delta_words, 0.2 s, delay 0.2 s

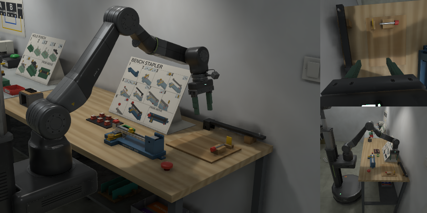R 189 536 1642, 14 98 -14, -70 0 -71, 74. Base. Camera 668, 1 30 95, 100 -2 0

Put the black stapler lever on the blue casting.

R right 75 away 18 tipaway 6 tipleft 6
